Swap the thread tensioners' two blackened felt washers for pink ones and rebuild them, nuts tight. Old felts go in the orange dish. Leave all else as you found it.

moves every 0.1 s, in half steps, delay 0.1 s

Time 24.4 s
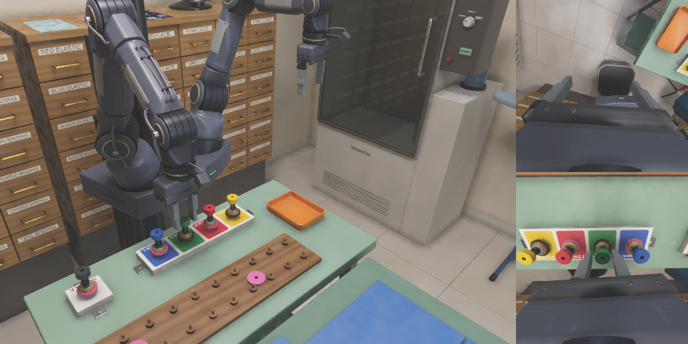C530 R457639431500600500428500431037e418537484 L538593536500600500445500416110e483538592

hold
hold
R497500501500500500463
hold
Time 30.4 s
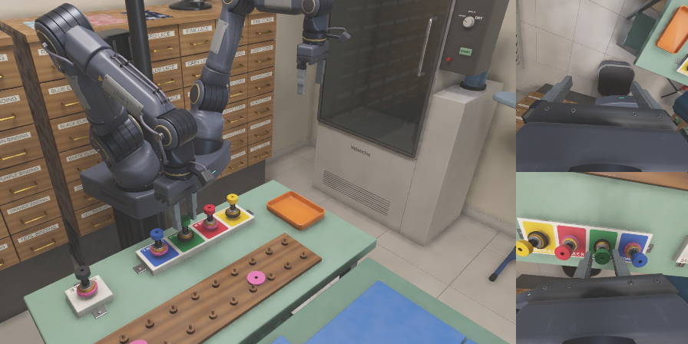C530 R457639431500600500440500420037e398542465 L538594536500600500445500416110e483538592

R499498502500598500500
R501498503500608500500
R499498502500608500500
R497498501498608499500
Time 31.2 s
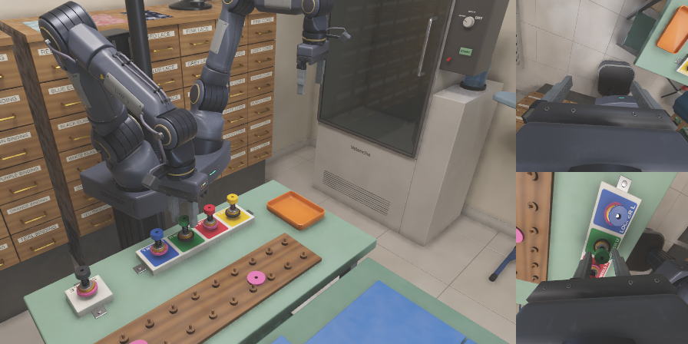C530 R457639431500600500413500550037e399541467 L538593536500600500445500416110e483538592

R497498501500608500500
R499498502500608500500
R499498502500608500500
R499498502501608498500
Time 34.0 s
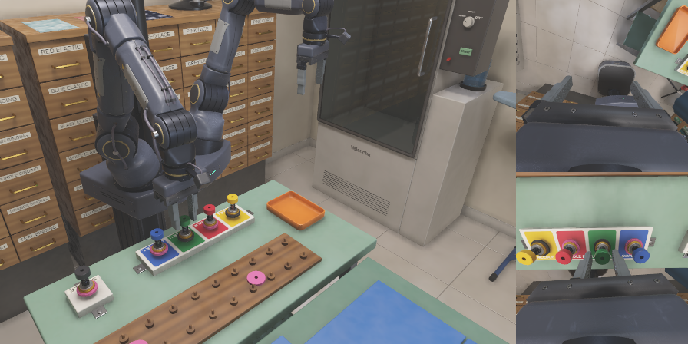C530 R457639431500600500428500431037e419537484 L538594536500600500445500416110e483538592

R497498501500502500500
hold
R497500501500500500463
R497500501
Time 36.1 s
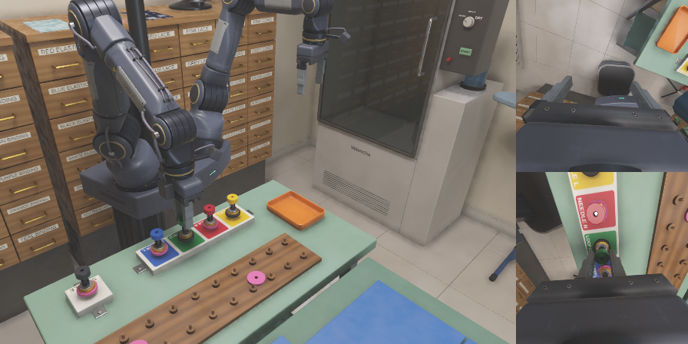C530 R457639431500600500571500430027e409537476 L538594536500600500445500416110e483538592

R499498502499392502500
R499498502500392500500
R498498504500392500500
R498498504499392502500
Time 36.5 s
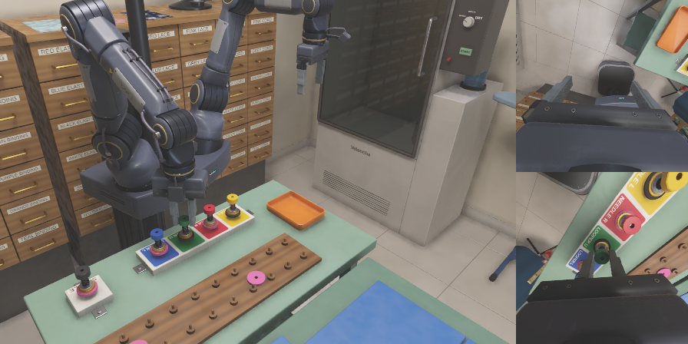C530 R457639431500600499600500503027e406538474 L538593536500600500445500416110e483538592

R498498504499390502500
R498498504501390503500
R498498504501392503500
R498498504499392502500
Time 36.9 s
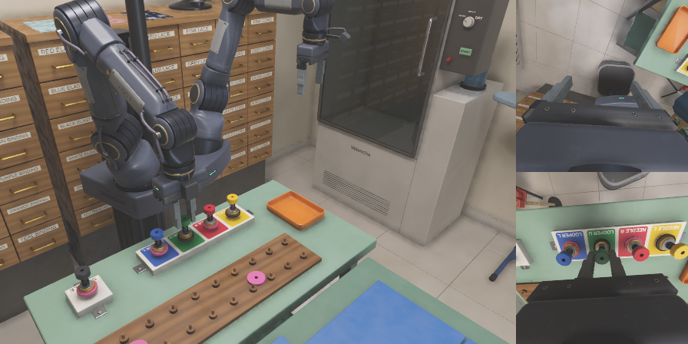C530 R457639431500600500567500575027e404538472 L538593536500600500445500416110e483538592

R499498502500390500500
R497498501499390502500
R497498501499394502500
R497498501500392500500
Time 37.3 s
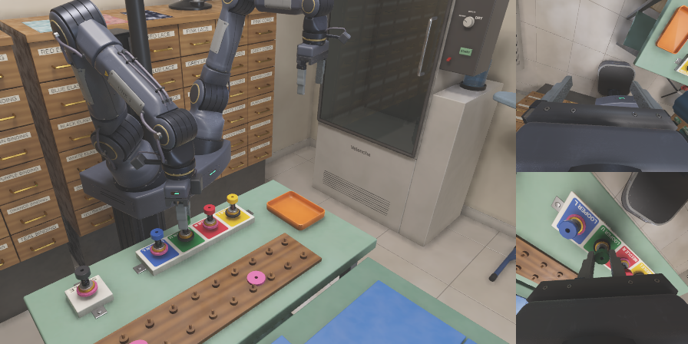C530 R457639431500600500492500600027e403539470 L538593536500600500445500416110e483538592

R497498501500392500500
R497498501499390502500
R497498501500392500500
R499498502500392500500
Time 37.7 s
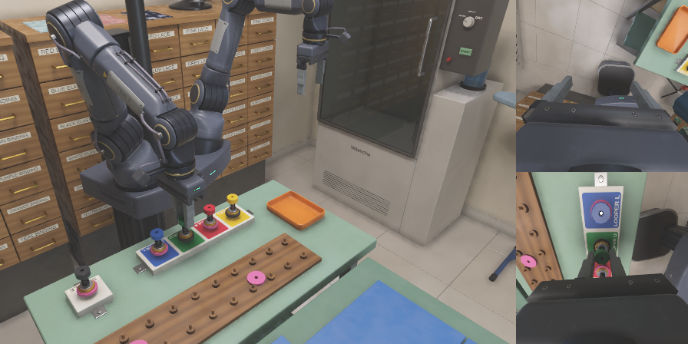C530 R457639431500600500422500562027e402540469 L538593536500600500445500416110e483538592

R499498502500390500500
R499498502500392500500
R499498502500392500500
R499498502500412500500
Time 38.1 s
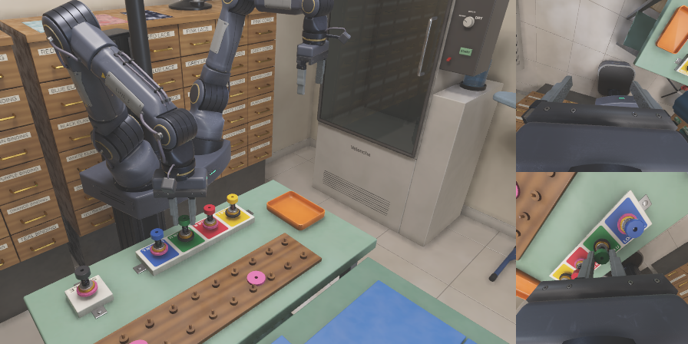C530 R457639431500600500401500486027e400540468 L538593536500600500445500416110e483538592

R499498502500444500500
R499498502500466500500
R499498502500474500500
R499498502500474500500
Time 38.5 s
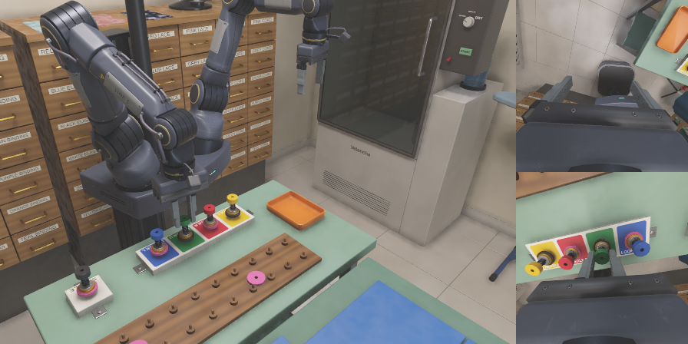C530 R457639431500600500419500442027e400540467 L538593536500600500445500416110e483538592

R499498502500474500500
R499498502500474500500
R499500502500474500500
R499498502500478500500e489508486
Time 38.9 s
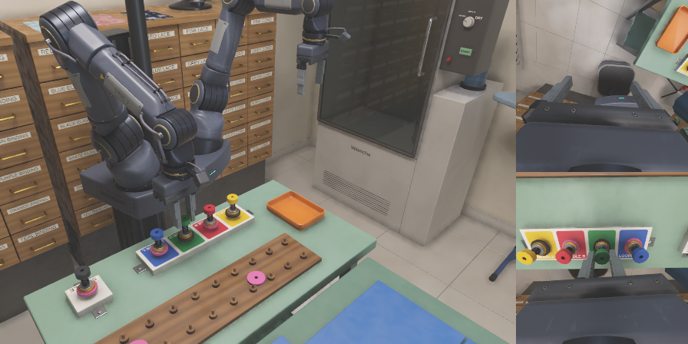C530 R457639431500600500432500427027e399540467 L538593536500600500445500416110e483538592

R499498502500486500500
hold
hold
R499498502500502500510
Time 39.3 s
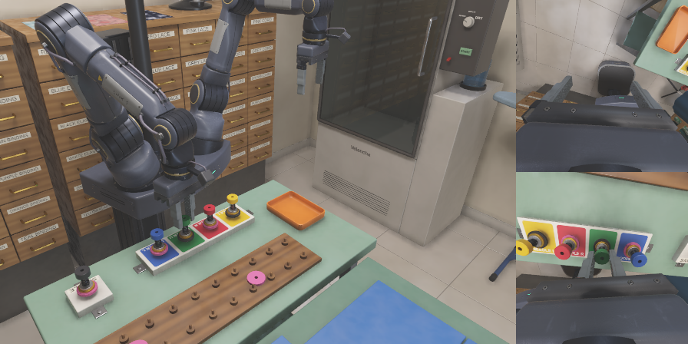C530 R457639431500600500440500420027e398541465 L538593536500600500445500416110e483538592

hold
hold
hold
hold
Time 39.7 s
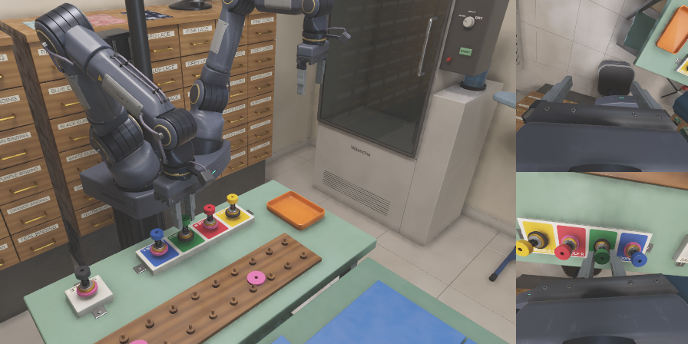C530 R457639431500600500440500420035e398541465 L538593536500600500445500416110e483538592

hold
R499500502500512500500
R499500502500552500500
R497498501498590499500
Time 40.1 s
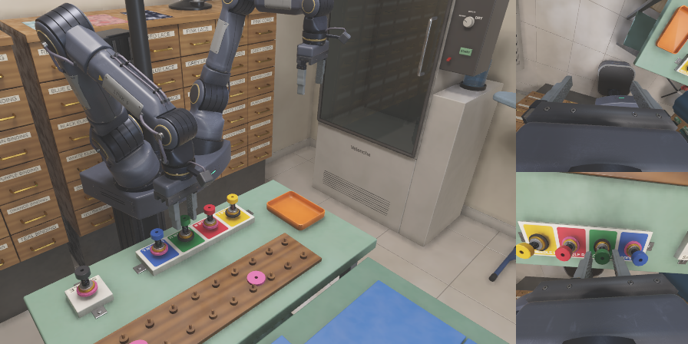C530 R457639431500600500433500425037e398541465 L538594536500600500445500416110e483538592

R497498501498608499500
R499498502500610500500
R500498500500610500500
R500498500500606500500
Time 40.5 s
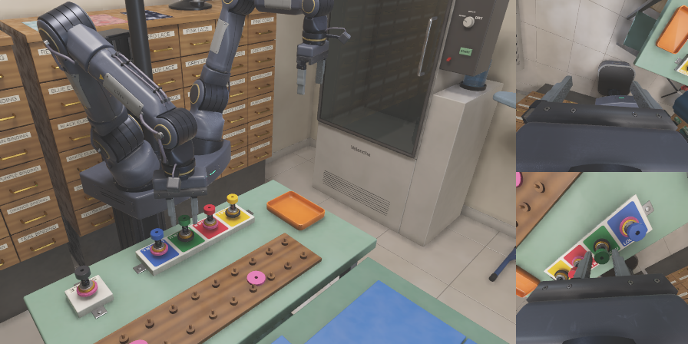C530 R457639431500600500400500495037e399541466 L538593536500600500445500416110e483538592

R499500502500608500500
R497500501500610500500
R497498501500610500500
R499498502500608500500
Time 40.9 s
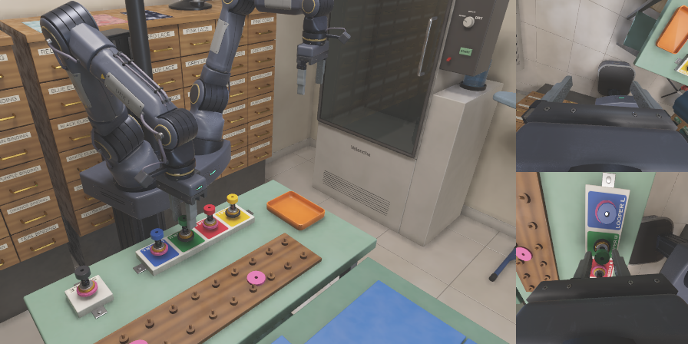C530 R457639431500600500428500569037e400541467 L538594536500600500445500416110e483538592

R499498502498606499500
R499498502498606499500
R497498501500608500500
R499500502501608498500
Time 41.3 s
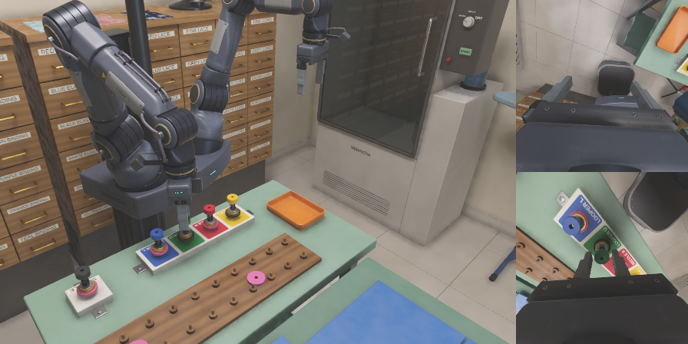C530 R457639431500600499500501600037e400540468 L538593536500600500445500416110e483538592

R499500502501606498500
R497498501500608500500
R499498502500608500500
R499498502500610500500
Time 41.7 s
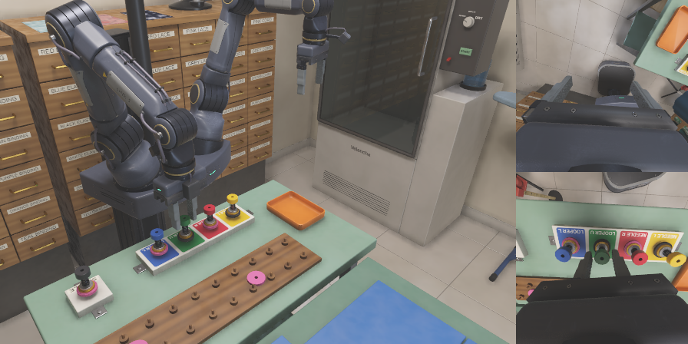C530 R457639431500600500573500569037e402540469 L538593536500600500445500416110e483538592

R497498501500608500500
R497498501500606500500
R499500502498608499500
R499500502498608499500
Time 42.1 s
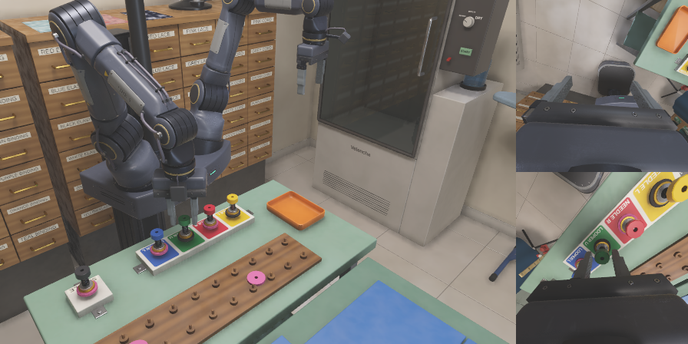C530 R457639431500600500600500495037e403539470 L538593536500600500445500416110e483538592

R499498502501610498500
R499498502501606498500
R499500502500606500500
R499500502500608500500
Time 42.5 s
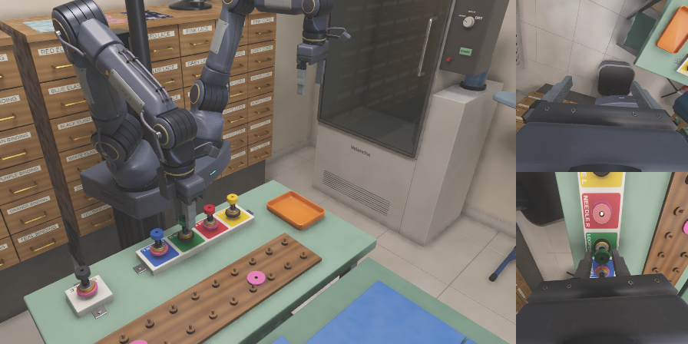C530 R457639431500600500564500423037e404539471 L538593536500600500445500416110e483538592

R497498501498606499500
R497498501498608499500
R499498502500608500500
R499498502500600500500
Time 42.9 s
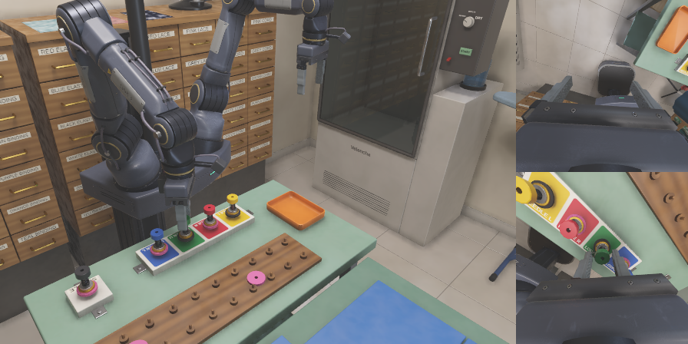C530 R457639431500600499489499401037e405538473 L538593536500600500445500416110e483538592

R497498501500572500500
R497500501500548500500e517496512
R499500502500538500500e541494531
R499500502500536500500e559494548
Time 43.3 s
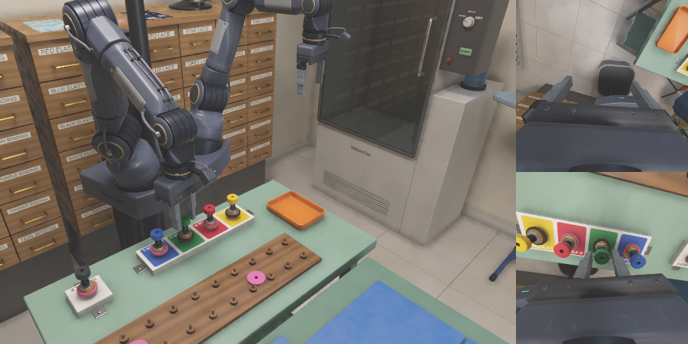C530 R457639431500600500442500418037e408538475 L538593536500600500445500416110e483538592

R499498502500534500500e564498553
R498498499498530499500e557502545
R498498499498518499500
hold
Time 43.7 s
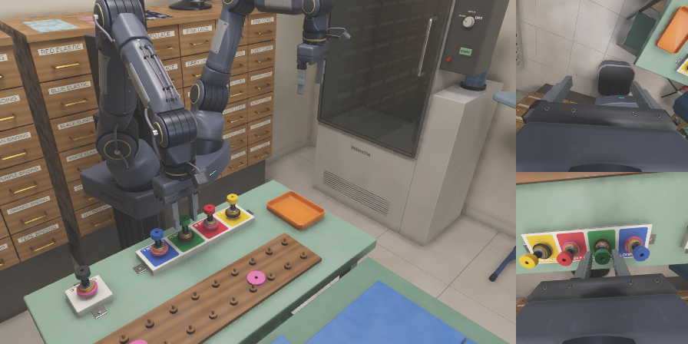C530 R457639431500600499425500434037e420537485 L538594536500600500445500416110e483538592

hold
R497498501500500500463
hold
hold
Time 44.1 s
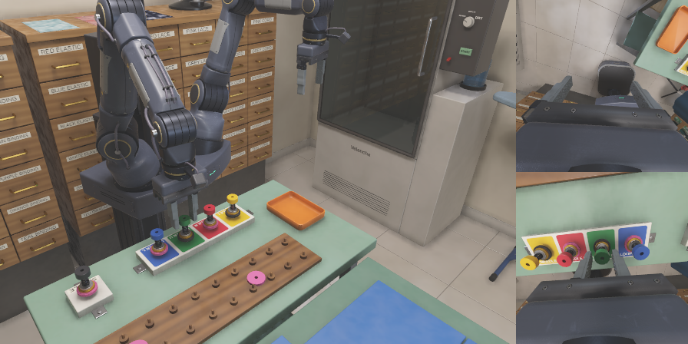C530 R457639431500600500424500435036e421537486 L538593536500600500445500416110e483538592

hold
hold
hold
R499500502500486500500e506500501
R499500502500446500500
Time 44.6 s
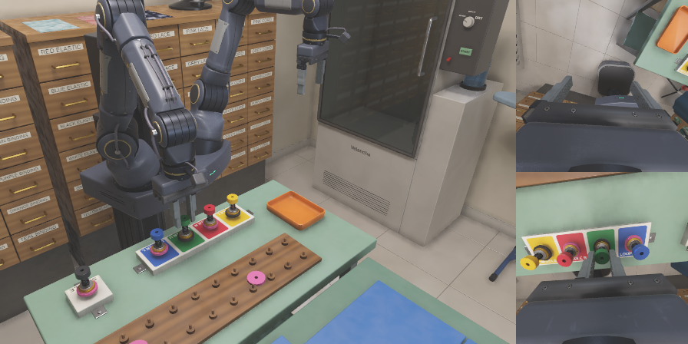C530 R457639431500600500425500434027e421537486 L538593536500600500445500416110e483538592

R499500502500408500500
R499500502500394500500
R499500502500390500500
R499500502500390500500
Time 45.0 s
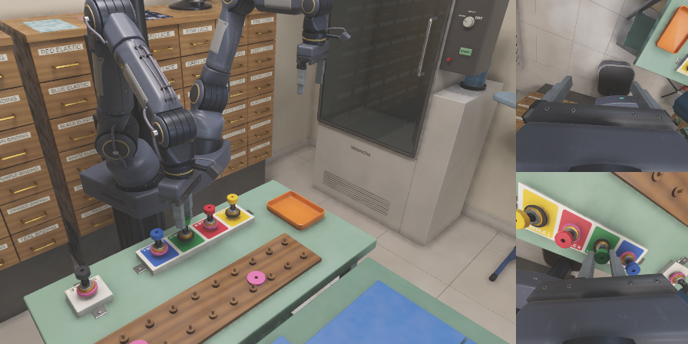C530 R457639431500600499481499402027e416537482 L538594536500600500445500416110e483538592

R499500502500390500500
R499500502500390500500
R499500502500392500500
R499500502500392500500
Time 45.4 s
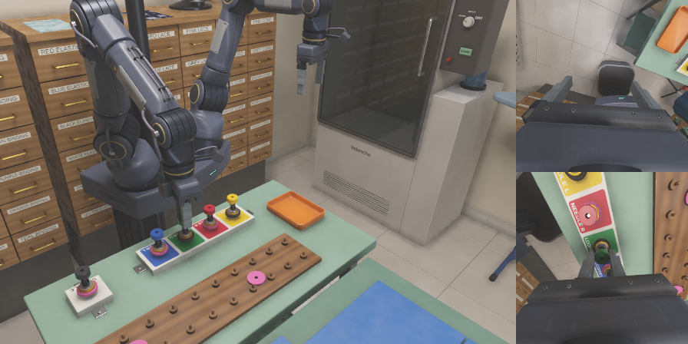C530 R457639431500600500558500419027e411537478 L538594536500600500445500416110e483538592

R499500502500392500500
R499500502499392502500
R499500502499392502500
R499500502500390500500
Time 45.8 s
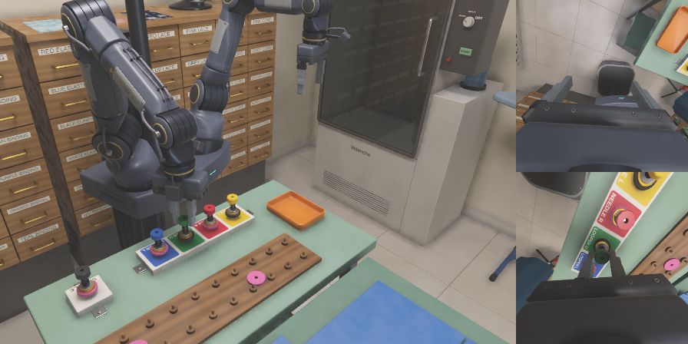C530 R457639431500600499599500487027e407538475 L538593536500600500445500416110e483538592

R498500504500392500500
R498500504499392502500
R498500504501392503500
R498500504499392502500
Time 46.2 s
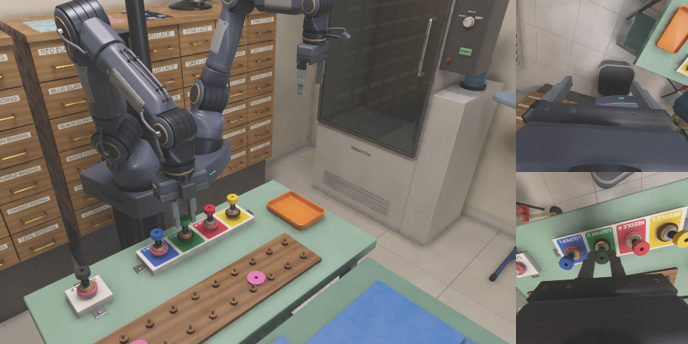C530 R457639431500600499578500563026e405538472 L538594536500600500445500416110e483538592

R498500504499392502500
R499500502499392502500
R499500502499392502500
R497500501500392500500
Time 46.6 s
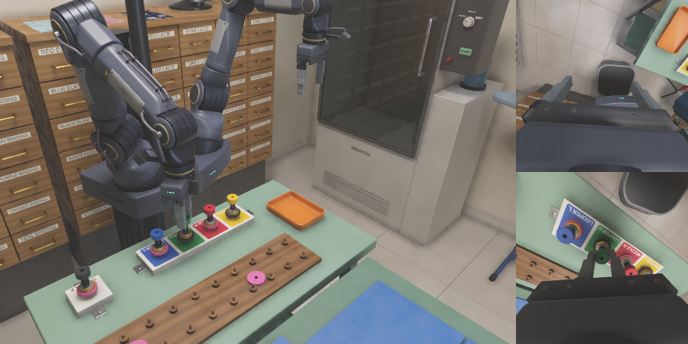C530 R457639431500600500509500600026e403539471 L538593536500600500445500416110e483538592

R497500501500390500500
R497500501500390500500
R497500501500392500500
R497500501499392502500
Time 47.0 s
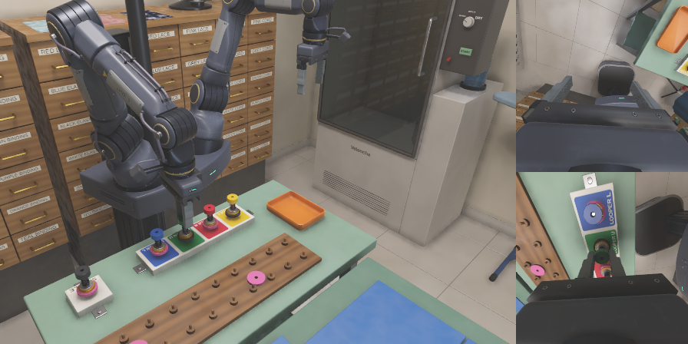C530 R457639431500600500433500574026e402539469 L538593536500600500445500416110e483538592

R499500502499392502500
R499498502500392500500
R499498502500392500500
R499496502500390500500
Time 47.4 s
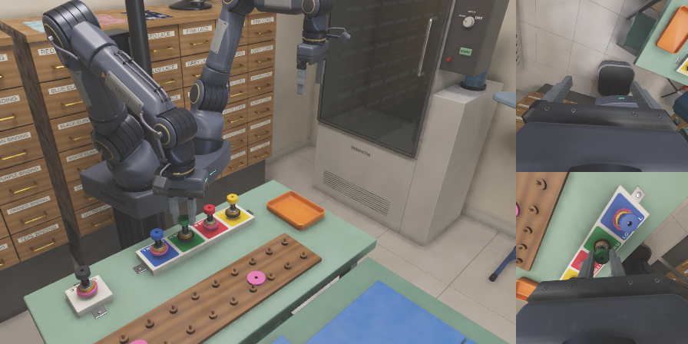C530 R457639431500600500400500503026e401540468 L538594536500600500445500416110e483538592

R499496502500400500500
R497496501500432500500
R497498501500462500500
R499498502500474500500e505500504
